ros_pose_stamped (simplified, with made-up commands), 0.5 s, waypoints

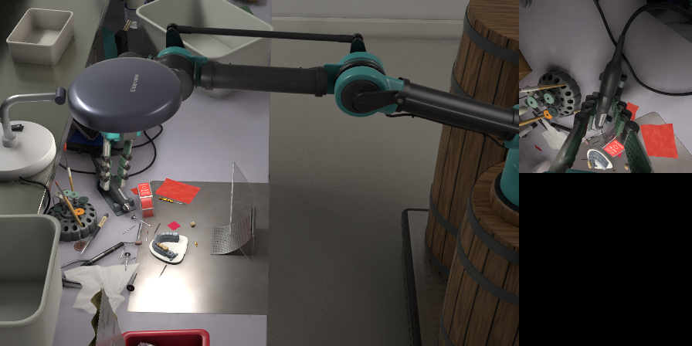R 295 -1007 43, 28 -16 -95, -58 76 -30, 26. Camera 1762 -606 1294, -77 -4 -64, -6 100 1
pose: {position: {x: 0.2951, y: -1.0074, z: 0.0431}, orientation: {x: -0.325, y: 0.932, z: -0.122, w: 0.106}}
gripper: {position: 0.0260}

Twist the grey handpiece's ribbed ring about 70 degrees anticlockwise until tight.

pose: {position: {x: 0.2952, y: -1.0078, z: 0.0419}, orientation: {x: -0.325, y: 0.932, z: -0.122, w: 0.106}}
gripper: {position: 0.0401}
